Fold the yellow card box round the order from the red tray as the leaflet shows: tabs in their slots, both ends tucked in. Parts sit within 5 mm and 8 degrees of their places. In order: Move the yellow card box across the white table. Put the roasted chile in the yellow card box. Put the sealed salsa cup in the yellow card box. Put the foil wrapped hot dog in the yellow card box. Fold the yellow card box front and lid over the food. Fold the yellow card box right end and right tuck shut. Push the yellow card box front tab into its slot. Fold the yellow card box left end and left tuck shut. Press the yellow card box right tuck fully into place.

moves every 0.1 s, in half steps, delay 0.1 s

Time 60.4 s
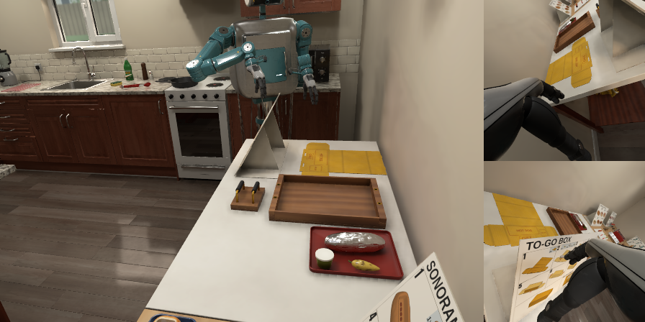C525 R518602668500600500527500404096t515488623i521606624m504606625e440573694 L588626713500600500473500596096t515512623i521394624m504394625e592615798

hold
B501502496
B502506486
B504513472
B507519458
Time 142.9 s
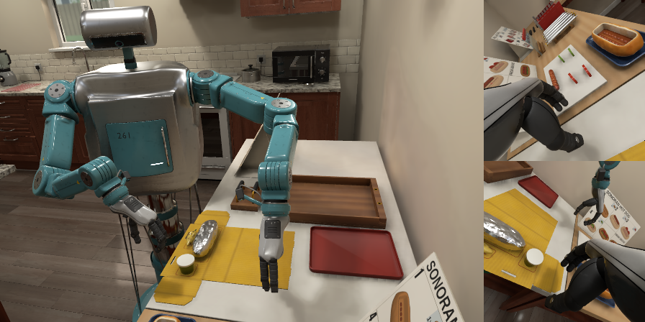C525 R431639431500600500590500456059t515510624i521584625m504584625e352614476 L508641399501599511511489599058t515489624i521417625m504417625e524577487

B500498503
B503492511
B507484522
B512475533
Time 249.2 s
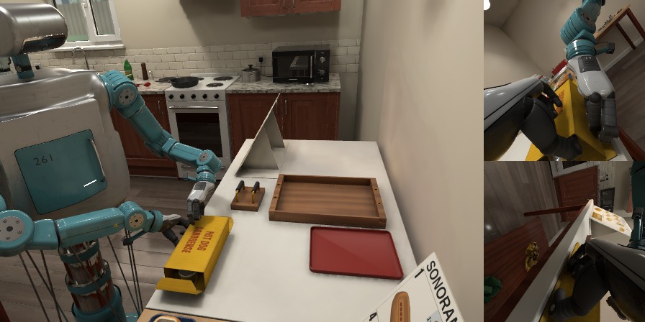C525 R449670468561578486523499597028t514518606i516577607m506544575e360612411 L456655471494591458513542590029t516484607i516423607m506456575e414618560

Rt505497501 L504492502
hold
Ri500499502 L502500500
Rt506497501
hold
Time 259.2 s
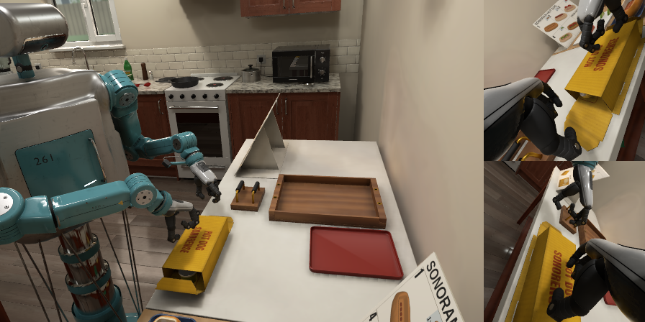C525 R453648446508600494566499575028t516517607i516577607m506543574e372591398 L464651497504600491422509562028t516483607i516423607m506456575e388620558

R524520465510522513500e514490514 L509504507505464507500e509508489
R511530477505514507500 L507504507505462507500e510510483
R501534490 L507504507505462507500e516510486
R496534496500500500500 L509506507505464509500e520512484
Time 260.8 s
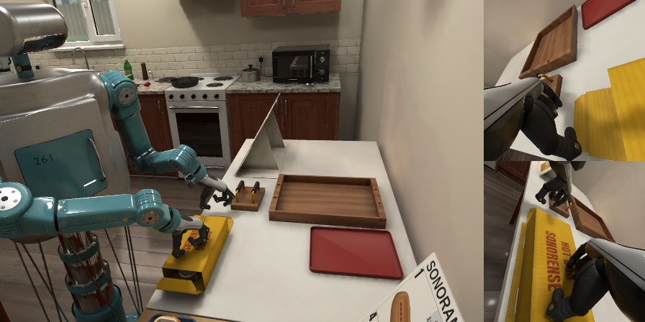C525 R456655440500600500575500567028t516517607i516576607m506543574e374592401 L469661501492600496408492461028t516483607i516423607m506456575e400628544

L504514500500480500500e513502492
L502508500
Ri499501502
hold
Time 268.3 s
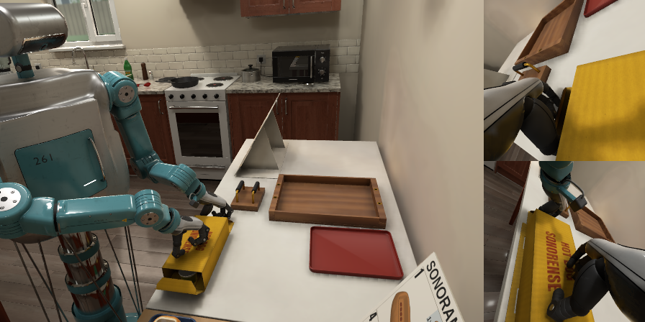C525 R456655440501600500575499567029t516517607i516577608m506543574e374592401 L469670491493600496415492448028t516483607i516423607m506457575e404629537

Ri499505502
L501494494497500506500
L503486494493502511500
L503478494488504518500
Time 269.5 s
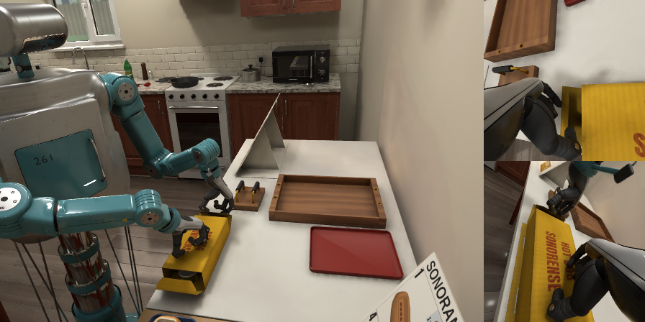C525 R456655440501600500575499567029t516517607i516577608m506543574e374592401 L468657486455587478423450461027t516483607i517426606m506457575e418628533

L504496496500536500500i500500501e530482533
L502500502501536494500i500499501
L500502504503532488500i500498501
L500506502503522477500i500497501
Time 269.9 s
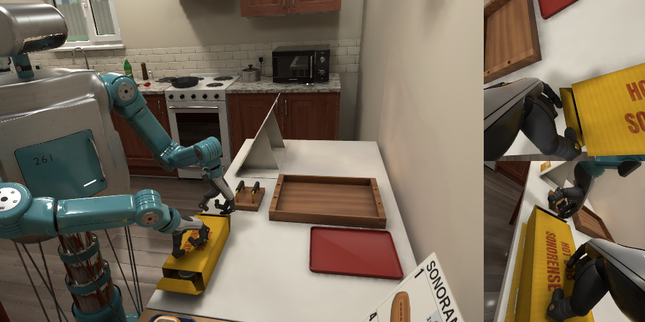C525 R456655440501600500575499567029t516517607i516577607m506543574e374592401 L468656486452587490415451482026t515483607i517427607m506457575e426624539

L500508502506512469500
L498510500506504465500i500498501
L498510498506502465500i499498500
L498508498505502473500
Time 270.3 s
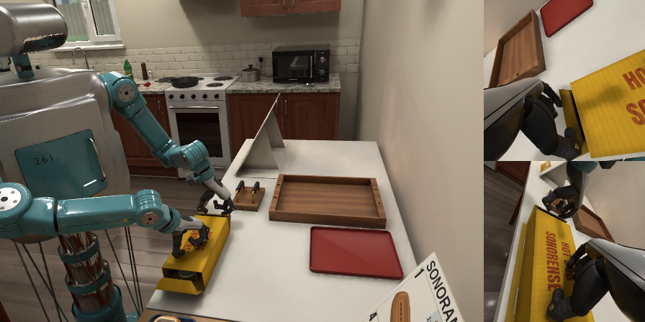C525 R456655440501600500575499567029t516517607i516577607m506543574e374592401 L468657486472596496405472487028t515483607i516424608m506457575e423623545

L500506498502502482500
L502504500501502490500
L502502500t501501500
hold
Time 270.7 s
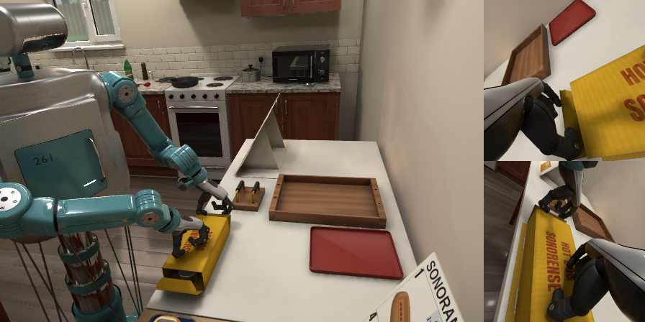C525 R456655440501600500575499567029t516517607i516577607m506543574e374592401 L468658487484599498402484488028t516483607i516422608m506457575e419623549

hold
hold
Rt500499500 L501502494500506498500i500501499
L501500490502512496500
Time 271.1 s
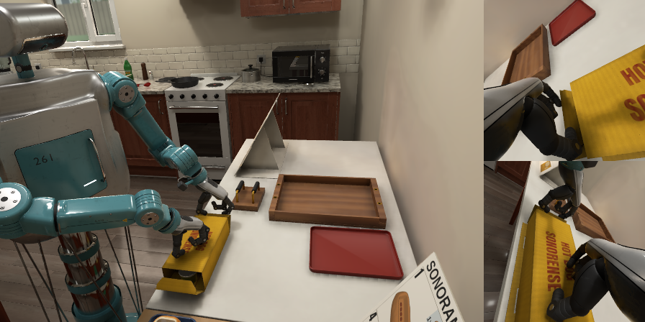C525 R456655440501600500575499567029t516517607i516577607m506543574e374592401 L468658486484599498402484490029t516483607i516423608m506457575e420623549

L499500488501516494500
L499500488501518494500
L499500490499516494500t499500500
Ri499503502 L499500492500512498500i500501500
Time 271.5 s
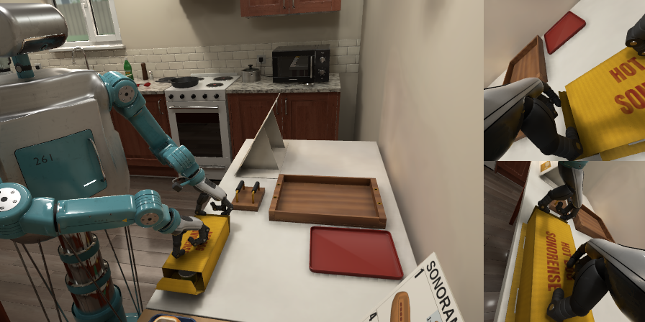C525 R456655440501600500575499567028t516517607i516577607m506543574e374592401 L468657484488599500401488500029t518484607i516423607m506457575e420622550

L501500494501510506500
L501498494500508516500t497500499
L503496494501508526500
L503496492502508532500
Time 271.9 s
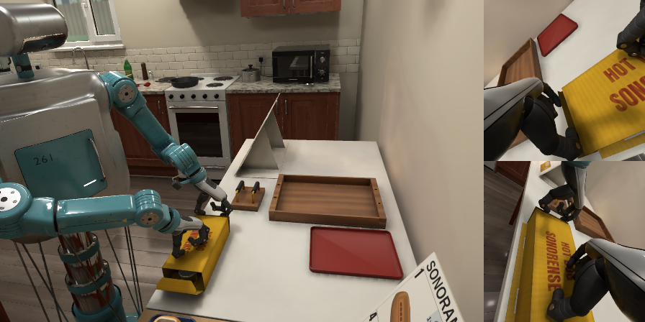C525 R456655440501600500575499567028t516517607i516577607m506543574e374592401 L467657483479598502403479507028t516483607i516423607m506457575e424622549

L505494491502506530500
L503494490501502526500t501500500
L502496486500500520500
Rt501498500i500502502 L500500484502500514500
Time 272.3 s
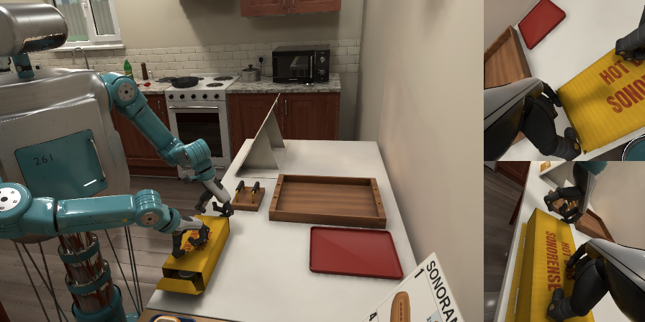C525 R456655440501600500575499567028t516517607i516577607m506543574e374592401 L467655482462592504408462508028t515483606i516423607m506457575e428622544

L501502488i500500501
hold
R496522496 L499502494498502500500
hold
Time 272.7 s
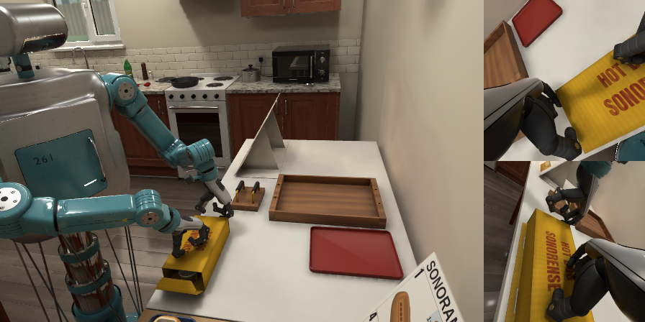C525 R456655440501600500575499567029t516517607i516577607m506543574e374592401 L467655481458591504410458508028t516483607i516423608m506457575e430622541

Ri499502502
L502502496
Ri499502503 L503496510500504498500
R496518496 L506488519499508494500
R495500495 L506482515499516490500i500500499
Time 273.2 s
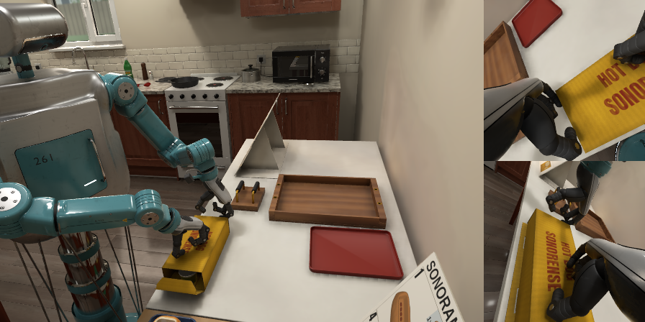C525 R456655440501600500575499567029t516517607i516577607m506543574e374592401 L467654481459591504409458509028t516483607i516423608m506457575e430622542

R495478493498504504500 L504480502497524488500
R500470482496514504500t499500500 L501478494496530486500e513482525
R503470473497526506500t499501500i500499499 L499476492496534486500
R500480468495534509500i501498498 L499478490496534486500
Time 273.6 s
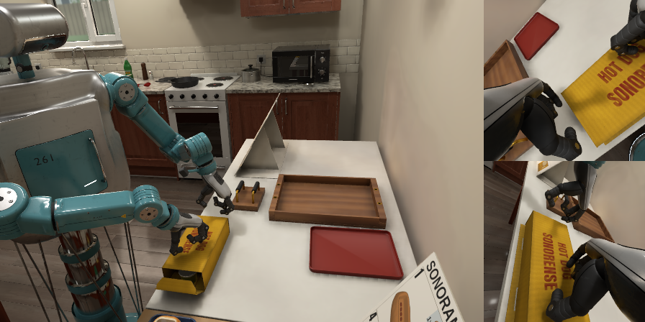C525 R456651437498600499579502561030t516516607i515579610m506543574e373589397 L468650482469595509409468527028t516483607i516423607m506457575e432618549

R502486466495536511500i501498498 L498484486494532487500
R502488464495538511500 L495492478493534489500
R502488462495538509500 L493498471493534491500
R502488464495538509500 L490500465491534491500
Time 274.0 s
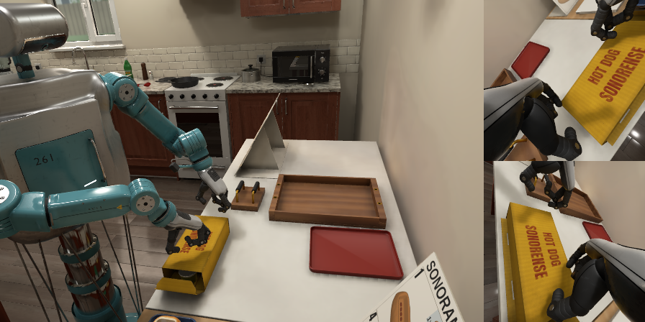C525 R456648431491600498591509541029t516517607i516577608m506543574e373586395 L468647480479597511415476548028t516483607i516423607m506457575e433616552

R502488464495538511500 L490502463491534491500
R500490466497538510500e506482497 L488502465491534491500
R498496468497538510500e506484497 L490502465491534491500
R496500468499538510500 L490502465489534493500
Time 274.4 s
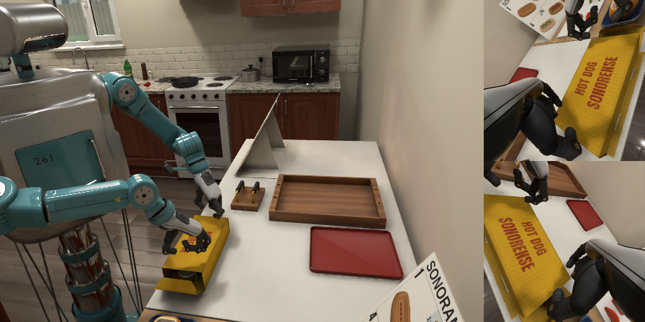C525 R455645423483599499598517514028t516517607i516577608m506543574e373583393 L466647472488599509429485569028t516483607i516423607m506457575e434615552

R493502473501536510500 L490504465489534493500
R493502473503536508500 L490502465491534491500
R491504473503538508500 L490504467491534491500
R491506471501538510500 L491516471491530493500
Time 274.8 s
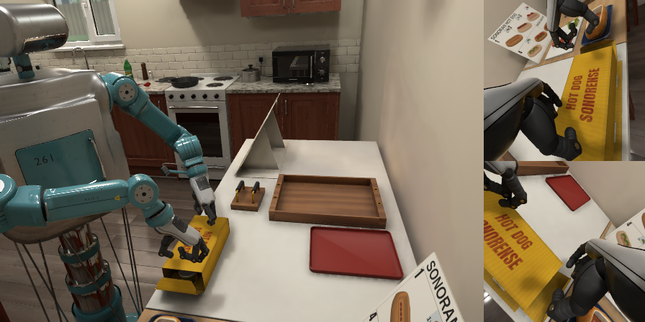C525 R454645417476597506596524484028t516517607i516577608m506543574e373582393 L463648464497600504451495587028t516483607i516423607m506457575e437614552

R493504471501538510500 L493528477493522495500
R493504473503538510500 L497534488496512496500
R491504473503538510500 L498536500
R491504473501536510500 L497534506
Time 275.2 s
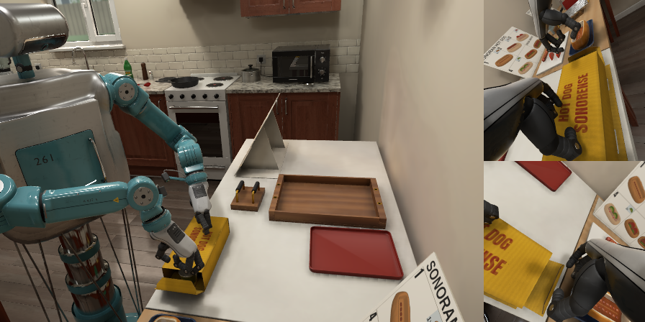C525 R452646411473595514587531461028t516517607i516577608m506543574e374582393 L462652460500600500463500593028t516483607i516423607m506457575e436614551

R491506475501536510500 L497526506500500500500
R491516479505536509500
R494526485507536511500 L498522504
R497536490510534513500 Lt501502501i500501501
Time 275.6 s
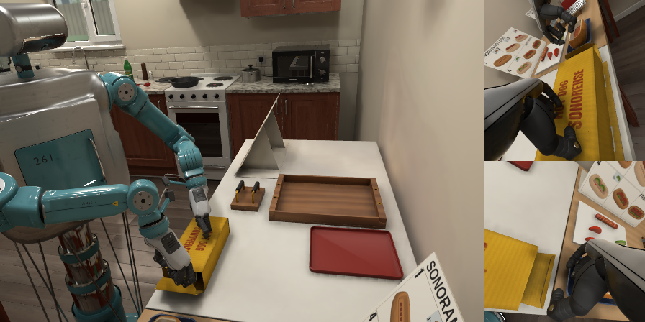C525 R449648407471593525571538441028t516517607i516577608m506543574e374583394 L462655460501600499463501593027t516482606i516422607m506457575e435614552

R498542498512532513500
R498538500509526511500
R500526500507518507500 Lt501503501
R500514500
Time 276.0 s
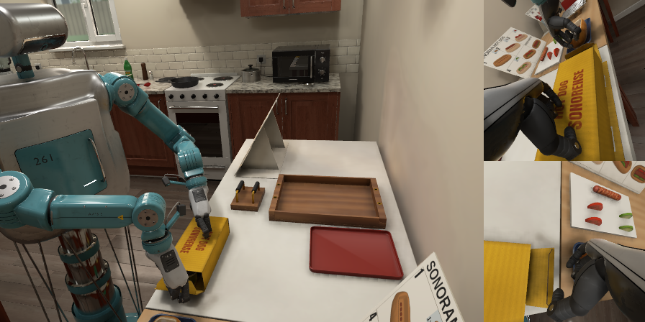C525 R448655406471587539551549429028t516517607i516577608m506543574e378585403 L462655460501600500463501593027t516482606i516423607m506457575e435615552

Li500501501
hold
Lt501503501
Li500500501
hold
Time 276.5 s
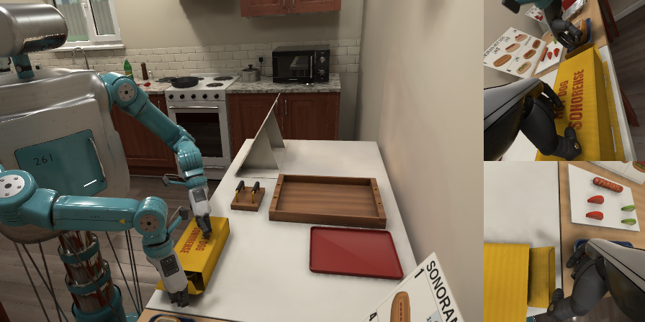C525 R448657407471587541549550429028t516517607i516577608m506543574e378585403 L462655460501600500463501593028t516483606i516423607m506457575e435615552

Li500500502
R504500500
hold
Lt501503501
R502502500
hold
R503508506502502500500 Li500499501
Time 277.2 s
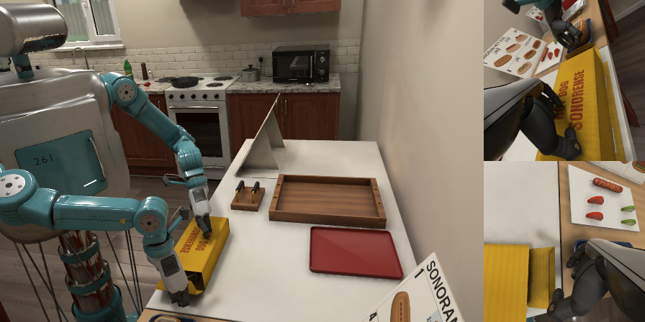C525 R448657406471587541549550429028t516517607i516577608m506543574e378585403 L462655460501600499463501593028t516483607i516424608m506457575e435615552

R506518517504502502500
R507518523 Li500498501
R507510525 Lt502503501
R509498521502498500500 Li499498501
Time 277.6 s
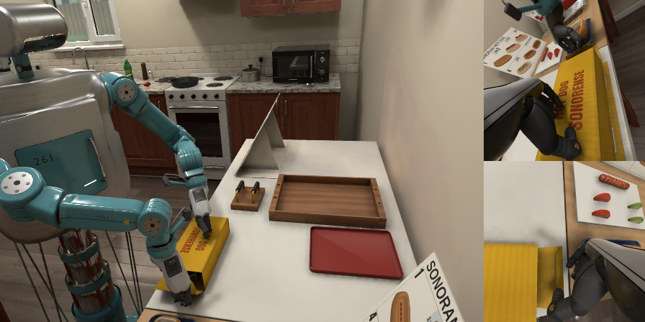C525 R449659411471586543548552429028t516517607i516577608m506543574e380586408 L462655460501600499463501593028t516483607i516424608m506457575e435615552

R511488521502496502500
R512482519502490504500
R512484515502480502500
R507490507500472500500i499500499
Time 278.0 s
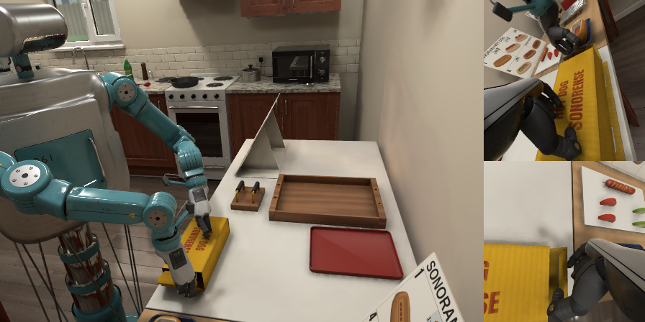C525 R451656415467585542553553434029t516517607i516577608m506543574e383583412 L462655460501600499464501593028t516483607i516423608m506457575e435615552

R504496500498468498500
R504500496495468495500
R502504496491470489500e483508460 Lt502504501i499498501
R500506496488478483500
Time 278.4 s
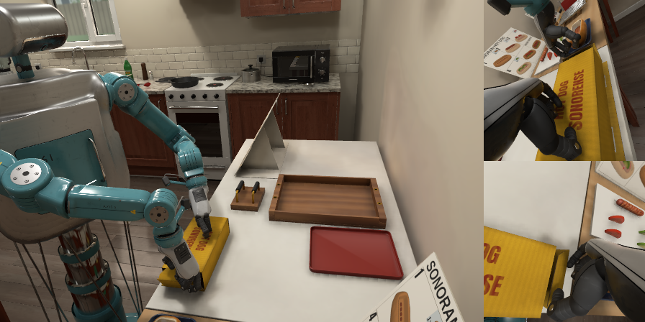C525 R451656414462587532567550445029t516517607i516577607m506543574e383583412 L462655460501600500464501593028t516483607i516423608m506457575e435615552

R498508498483488478500
R498510500483494472500 Li499497501
R498510502483496472500
R498508502485498476500
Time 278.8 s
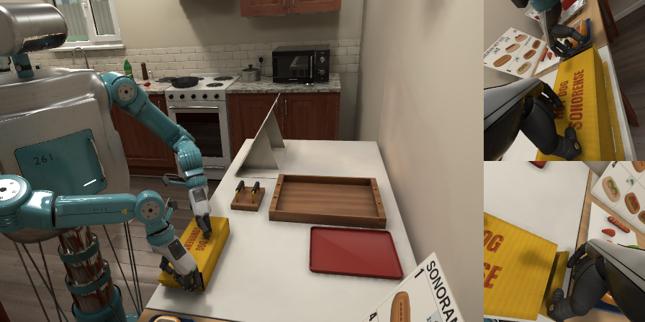C525 R451657413475595517579530446029t516517607i516577607m506543574e376587400 L462655460501600500464501593028t516483607i516423607m506457575e435614552

R500506502490498481500
R500506502495498489500i500499500
Lt502505501
Rt501500499
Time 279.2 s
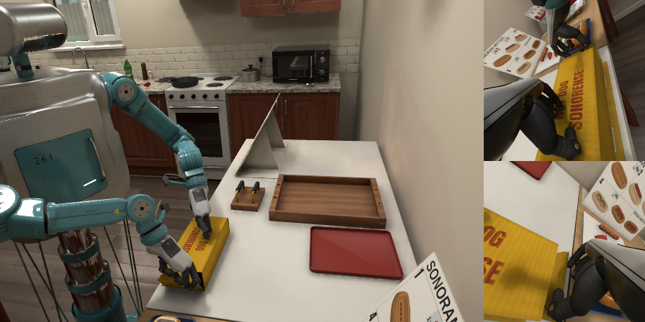C525 R451658413487599510582517446028t516517607i516577607m506543574e371589395 L462655460501600500464501593028t516483607i516423607m506457575e435614552

hold
hold
R502500504498494498500i500499501
R505500507498488496500
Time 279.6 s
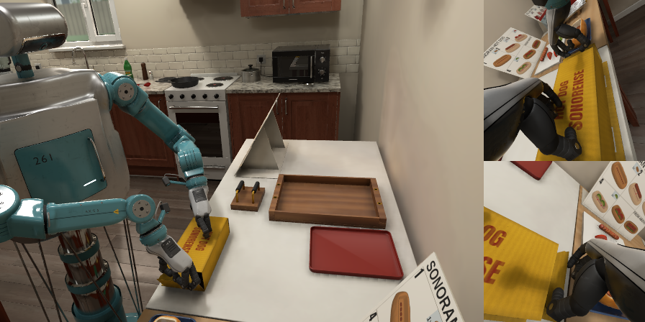C525 R451658413487599509583516447028t517517606i516577608m506543574e371589394 L462655460501600500464501593028t516483607i516423607m506457575e435614552

R505500509497484494500t499499500
R504500514497482494500
R501500512497484494500
R503502510498488498500
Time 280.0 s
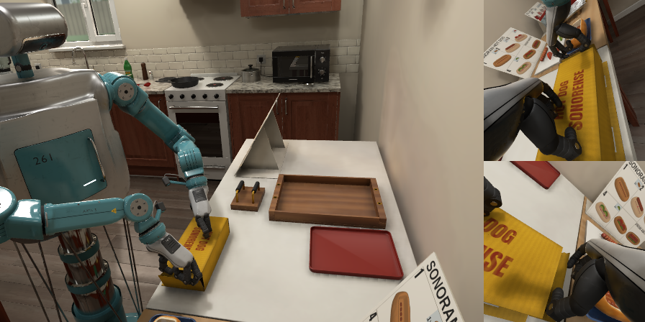C525 R451657415490599506589512455028t517517607i516577608m506543574e370589393 L462655460501600500464501593028t516483607i516423607m506457575e435614552

R503502506503490506500i500500499
R503500506506492515500t498500500
R504498504509492525500
R507494505511492529500t498500500 Lt502505500
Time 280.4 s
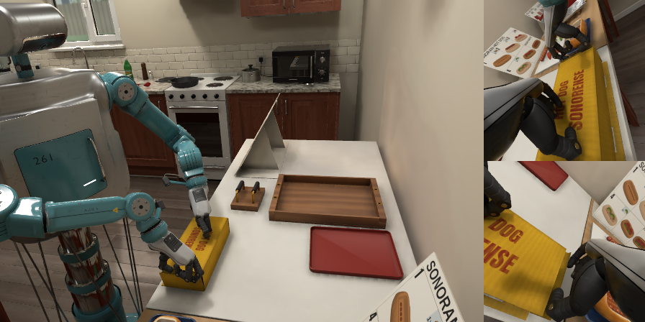C525 R451657416480598509590522462028t516517607i516577607m506543574e372588395 L462655460501600500464501593028t516483607i516423607m506457575e435614552

R509492507511494529500t499500500
R507494511509498525500t501500500 Lt502506500
R508496513506500517500t501500500
R508498515503500512500
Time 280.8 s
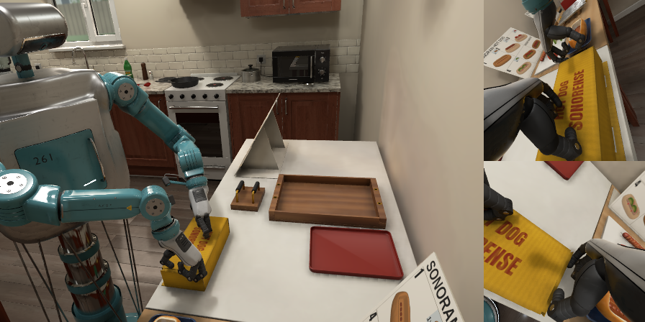C525 R452655418464592515586539466028t516517607i516577607m506543574e378585403 L462655460501600500464501593029t516483607i516423607m506457575e435614552

Li499498501
hold
R502502504
hold
R502502502 L497520506i500499501
R500498486500498496500 L497506506
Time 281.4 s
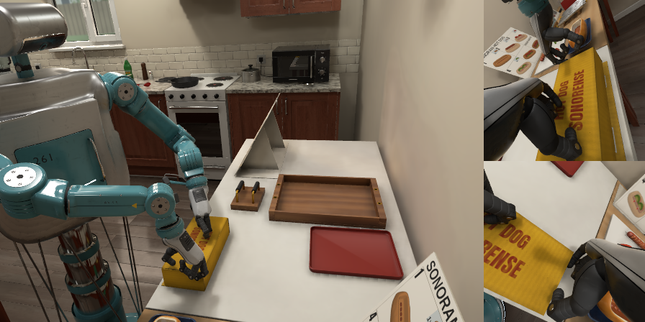C525 R452655419461591516584542466028t516517607i516577607m506543574e381584407 L462655460501600500464501593029t516483607i516423607m506457575e435614552

R500492468499498492500 L499490508502496504500
R504478449497494488500 L504474516505488505500t502503500
R507468441496490486500 L511460523509480505500t499496499i500502499m500500499
R513460438496486486500e484476452 L515458528511476509500t499491498i501506498m500500497
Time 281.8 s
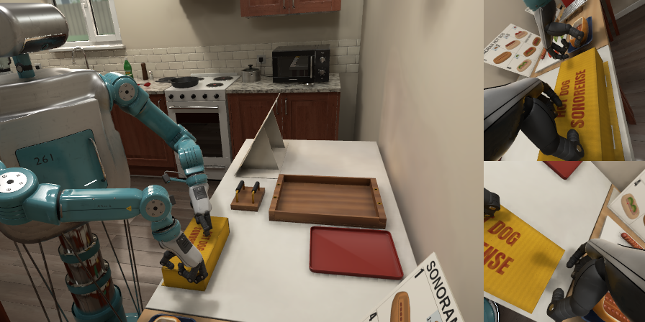C525 R452653413465593514587538467028t516517607i516577607m506543574e378584401 L462652462499600502460498592033t518487608i516422608m506457575e436614552

R517456442496484486500 L520460530513474511500t499488498i502510497
R515462454497486488500 L520460532515472510500t499500500i500499500m500500501
R510474469497490492500 L518460534515472508500
R506486483 L518462532513472509500
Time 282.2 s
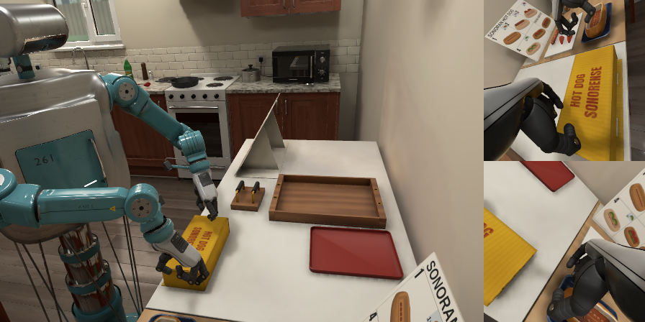C525 R455644400474596507593527477028t516517607i516577607m506543574e374579392 L466642469490599511442485580023t516480606i517427607m506457573e441611551

R501496494500500498500 L515468528513476509500
L514474520511480509500
L510482515507486505500
L505490509504494502500
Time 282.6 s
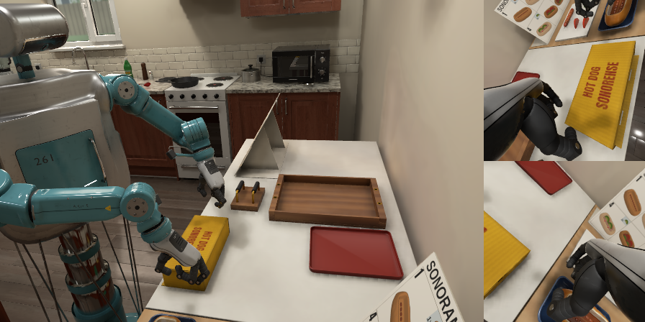C525 R456643399475597506594526477028t516517607i516577607m506543574e374578391 L469636474483597517432476569028t516483607i516423607m506456574e444610549

hold
hold
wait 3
L498500498
R498500500
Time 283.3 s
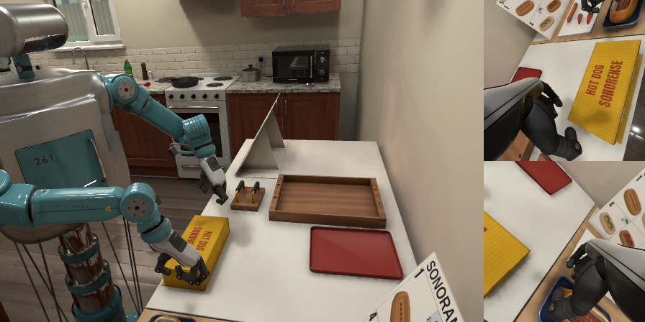C525 R456643399475597507594526477028t516517607i516577607m506543574e374578391 L469635476482597518430474567028t516483607i516423607m506456574e445609549

hold
hold
hold
hold
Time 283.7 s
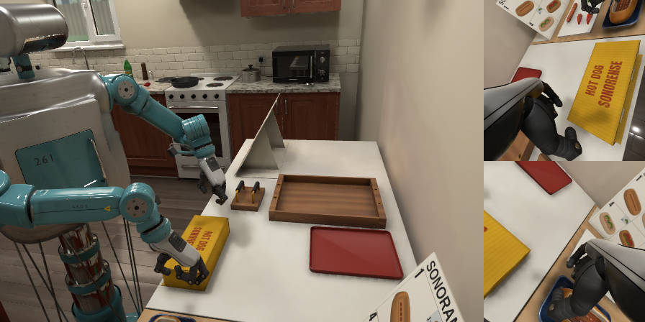C525 R456643399475597507594526477028t516517607i516577607m506543574e374578391 L469635475482597518430474567028t516483607i516423607m506456574e445610548

hold
hold
hold
hold
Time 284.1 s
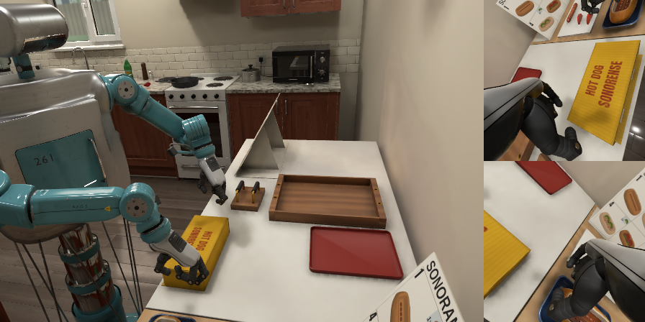C525 R456643399475597507594526477028t516517607i516577607m506543574e374578391 L469635475482597518430474567028t516483607i516423607m506456574e445610548

hold
hold
hold
hold
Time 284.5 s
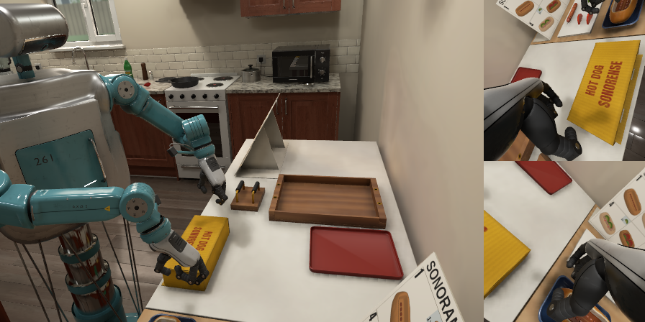C525 R456643399475597507594526477028t516517607i516577607m506543574e374578391 L469635475482597518430474567028t516483607i516423607m506456574e445610548

done
